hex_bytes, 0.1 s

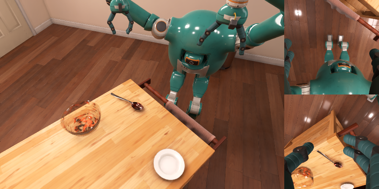R -110 444 822, 0 99 -14, 99 3 17, 50, tips 0 -40 146, 12 28 147, -12 28 147. L 284 370 561, 0 100 0, -94 0 35, 126, tips 0 75 145, 12 -74 147, -12 -74 147. Camera 1593, -1 75 66, 100 2 0

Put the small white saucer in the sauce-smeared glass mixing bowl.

7CE7EB86B8217C4745B7A8008248008007F18008007F1800800800800800800800000800800800800800800800800800
